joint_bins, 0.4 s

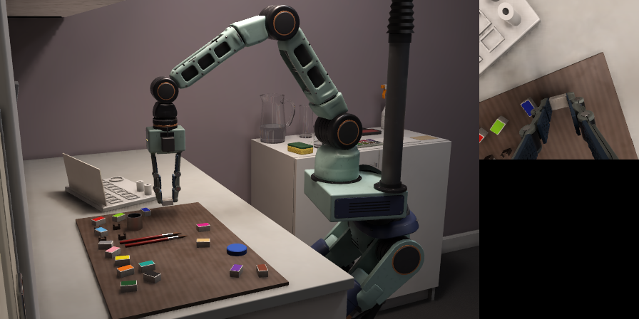R joints -14 28 -5 96 3 55 90, 533 90 59, 1 0 -100, -99 -14 -1, 29. Torso joints 227. Base. Camera 534 1446 482, -14 -96 -24, -99 15 -1

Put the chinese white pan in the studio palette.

153 156 134 71 126 158 71 35 128 128 128 128
